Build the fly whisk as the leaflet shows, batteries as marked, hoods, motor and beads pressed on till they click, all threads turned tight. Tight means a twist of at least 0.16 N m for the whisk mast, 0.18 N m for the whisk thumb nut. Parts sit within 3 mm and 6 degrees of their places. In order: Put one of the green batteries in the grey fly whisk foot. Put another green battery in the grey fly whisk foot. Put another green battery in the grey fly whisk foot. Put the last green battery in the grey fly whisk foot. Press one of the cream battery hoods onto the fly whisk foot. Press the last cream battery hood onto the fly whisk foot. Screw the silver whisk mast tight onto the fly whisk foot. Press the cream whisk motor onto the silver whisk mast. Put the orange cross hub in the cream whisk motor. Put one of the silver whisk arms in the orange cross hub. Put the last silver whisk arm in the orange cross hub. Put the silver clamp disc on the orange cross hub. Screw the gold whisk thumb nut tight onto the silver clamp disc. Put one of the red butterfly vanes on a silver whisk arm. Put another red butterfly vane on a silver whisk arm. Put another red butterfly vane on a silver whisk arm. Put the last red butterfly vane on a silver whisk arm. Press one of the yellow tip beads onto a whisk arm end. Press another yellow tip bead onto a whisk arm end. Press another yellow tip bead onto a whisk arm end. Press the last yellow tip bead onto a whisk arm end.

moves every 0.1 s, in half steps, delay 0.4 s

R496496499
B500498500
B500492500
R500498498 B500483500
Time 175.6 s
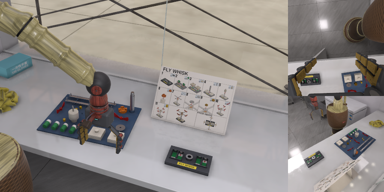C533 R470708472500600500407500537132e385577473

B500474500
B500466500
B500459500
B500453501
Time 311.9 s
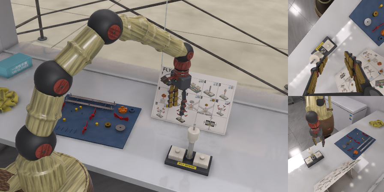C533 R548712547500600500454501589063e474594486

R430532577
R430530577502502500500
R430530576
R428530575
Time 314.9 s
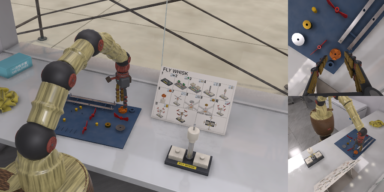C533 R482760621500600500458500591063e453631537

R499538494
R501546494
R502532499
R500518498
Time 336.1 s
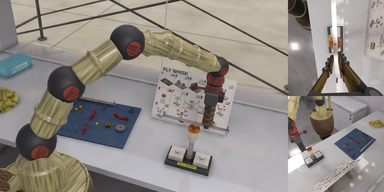C533 R580714520500600500533500594015e491602478

hold
R498508500
R498518500
R498520500
R498512500
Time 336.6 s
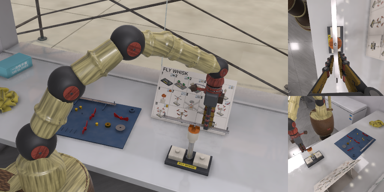C533 R580715520500600500533500594015e491603478

R497504497
hold
hold
R494500501
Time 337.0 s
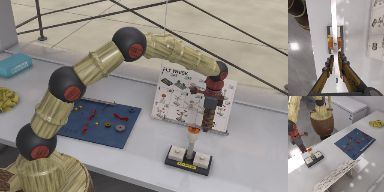C533 R580719520500600500533500594015e493604479

R492498500
R492498498
R497498495
R499498494
R501498494
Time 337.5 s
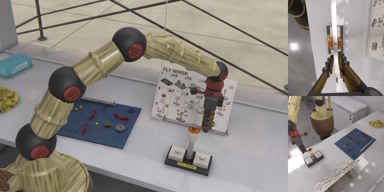C533 R580719520500600500533500594015e493605479

R500496500
R499494504
R497494505500500498500
R493494502
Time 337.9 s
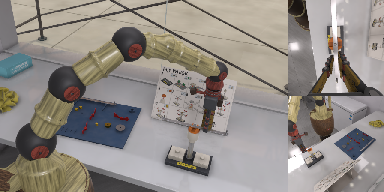C533 R580719520500600500533500594015e493604479

R494494499
R497496497
R499498498
R499500498
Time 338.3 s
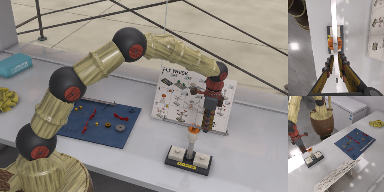C533 R580719520500600500533500595015e493605479

hold
hold
hold
R496502499
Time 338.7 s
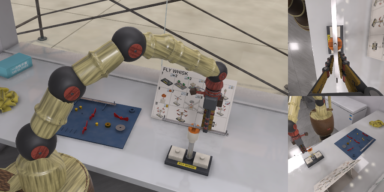C533 R580720520500600500533500594015e493604479

R496508499
hold
hold
hold
R499496498500500500510
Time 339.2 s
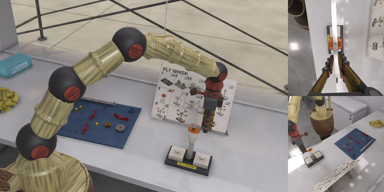C533 R580720520500600500533500594015e493605479

hold
hold
R496496499
hold
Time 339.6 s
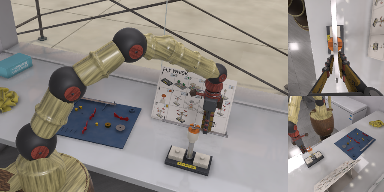C533 R580721520500600500533500594015e493605479

hold
hold
hold
hold
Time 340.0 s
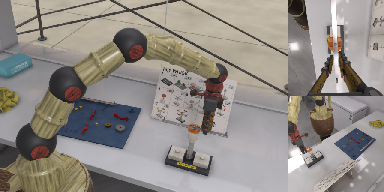C533 R580721520500600500533500594022e493605479

hold
R496474499
R491450502500500500503
R472434520
R449440541
R430462559500498500500
R421488569
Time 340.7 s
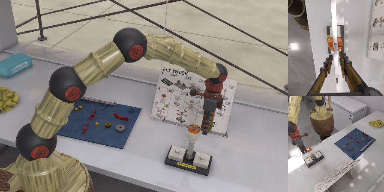C533 R580720520500600500533500594025e493605479

R417512570
R419520571
R419526569502498500500
R419526569
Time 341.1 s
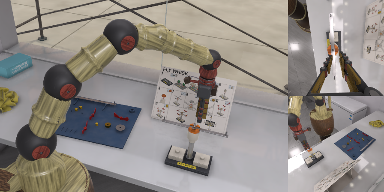C533 R571709528500600500533500595027e485598480

R418528566
R417528568500498500500
R419526569
R419528569
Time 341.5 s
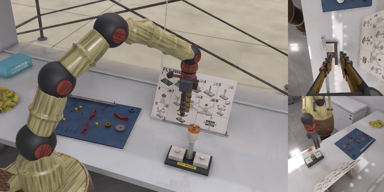C533 R555713543500600500532500595028e477596487

R420530567501498502500
R419528569
R419528569
R419528569
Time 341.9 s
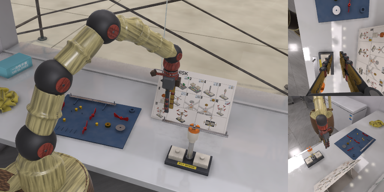C533 R538720558501600500531500595028e471597494

R419528569502498500500
R421526569
R419528569
R421528569
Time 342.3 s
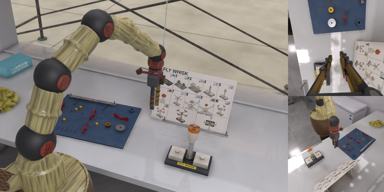C533 R521727573500600500530500595028e465600502

R420528567502498500500
R422526567
R422528567
R421528569502498500500
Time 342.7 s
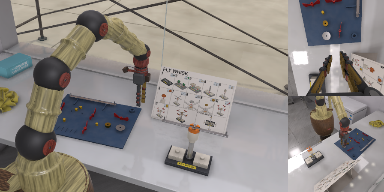C533 R504733588500600500529500596028e459604512

R421528569
R422528567
R424528568501498502500
R424528568
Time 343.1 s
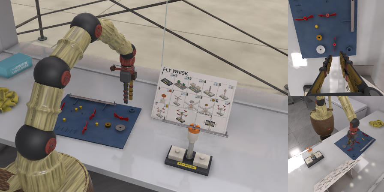C533 R488740602501600500528500596028e453610521

R424526568
R424528566
R429530561502498500500
R437532555
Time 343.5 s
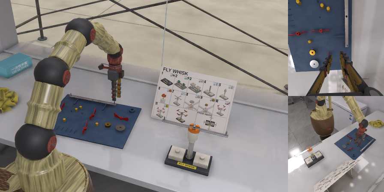C533 R471747617500600499527501596028e445619532

R458528537
R476520521
R492510506
R498504500
